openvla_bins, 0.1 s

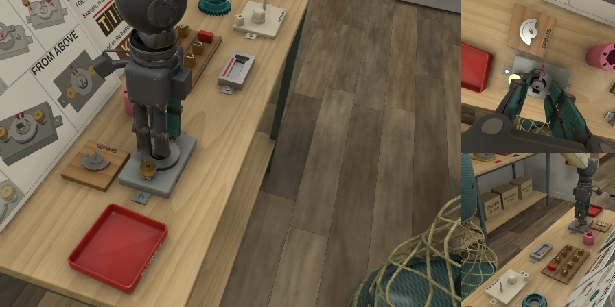R -113 -32 695, -8 68 73, 29 -68 67, 36. Camera 567, 8 -68 -73

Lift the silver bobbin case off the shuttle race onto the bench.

129 130 130 131 126 136 81
